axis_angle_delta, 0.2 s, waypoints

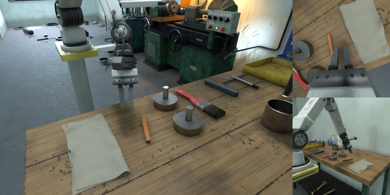R 616 32 103, 46 -19 -87, -38 -92 0, 13. Camera 1017 -126 379, -75 41 -52, 49 87 -1

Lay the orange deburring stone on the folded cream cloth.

position: 1.2 2.2 -1.0; rotation: 0.35 0.94 0.06 7.4; gripper: 6.8
